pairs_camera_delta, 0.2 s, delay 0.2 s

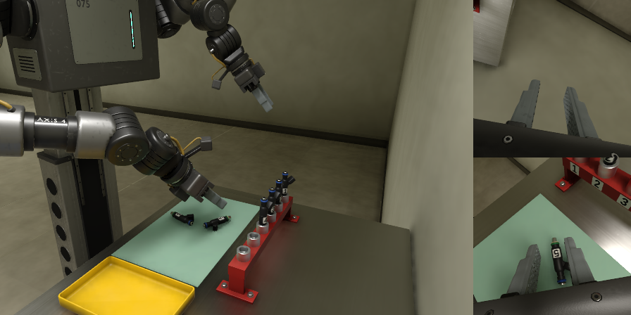R -47 99 768, 58 54 62, 55 31 -78, 31. L 89 -150 928, 60 76 27, 15 -44 89, 31. Camera 438, 2 -93 -36

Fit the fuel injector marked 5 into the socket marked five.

R: position x=+4 y=+31 z=+15 rotation rx=-0.1 ry=+0.0 rz=+0.0 | L: position x=+0 y=+0 z=+0
